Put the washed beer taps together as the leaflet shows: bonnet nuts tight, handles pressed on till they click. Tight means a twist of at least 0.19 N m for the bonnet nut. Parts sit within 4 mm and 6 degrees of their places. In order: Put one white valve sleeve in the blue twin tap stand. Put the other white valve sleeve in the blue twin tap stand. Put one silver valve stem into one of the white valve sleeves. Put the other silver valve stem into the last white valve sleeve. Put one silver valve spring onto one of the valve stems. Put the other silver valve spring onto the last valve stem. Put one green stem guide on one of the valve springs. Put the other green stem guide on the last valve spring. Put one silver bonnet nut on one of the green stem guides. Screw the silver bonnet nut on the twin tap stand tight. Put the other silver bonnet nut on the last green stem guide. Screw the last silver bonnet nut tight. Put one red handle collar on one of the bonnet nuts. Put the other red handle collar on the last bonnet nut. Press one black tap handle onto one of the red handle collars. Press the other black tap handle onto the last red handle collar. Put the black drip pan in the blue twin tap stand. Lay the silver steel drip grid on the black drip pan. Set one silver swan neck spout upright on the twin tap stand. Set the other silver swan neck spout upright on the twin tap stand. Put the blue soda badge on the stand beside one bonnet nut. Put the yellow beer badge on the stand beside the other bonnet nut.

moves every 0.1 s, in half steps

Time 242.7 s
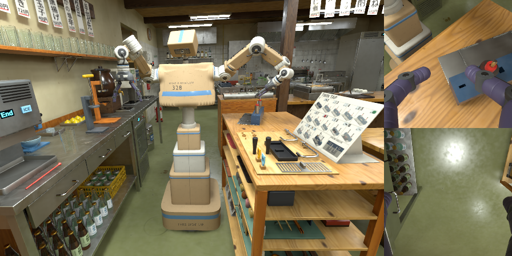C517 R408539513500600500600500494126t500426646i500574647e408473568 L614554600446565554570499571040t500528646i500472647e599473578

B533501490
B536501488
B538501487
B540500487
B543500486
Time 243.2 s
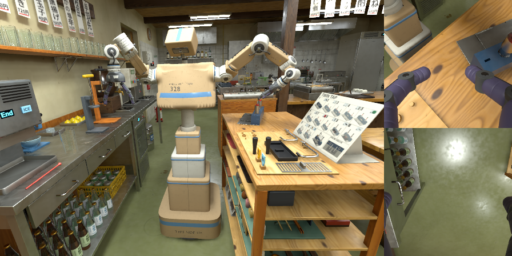C517 R402539496500600500599500490126t500426646i500574647e404473552 L612554574449565556574499568040t500528646i500472647e595473552

B543501486
B545501485
B546501485
B546501485
B547501485
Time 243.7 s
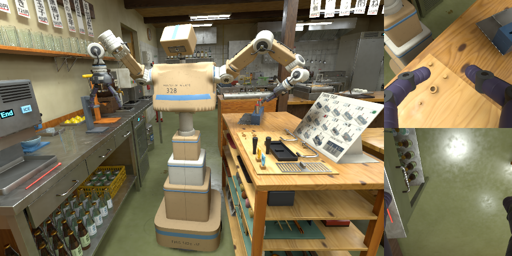C517 R394539476500600500599500484126t500426646i500574647e399473532 L607554542452565559577499563040t500528646i500472647e590473522

B546501485
B545500485
B544500486
B543501486
B541501486
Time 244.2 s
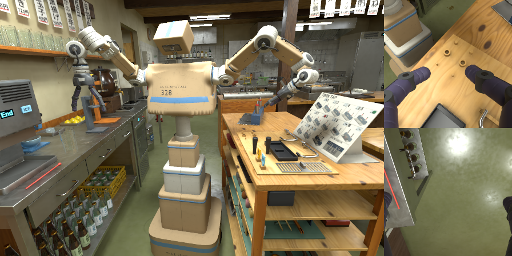C517 R383539457500600500598500479126t500426646i500574647e392473512 L600554511455565562581499559040t500528646i500472647e582473491

B538501488
B535501489
B532500489
B529500490
B526501492
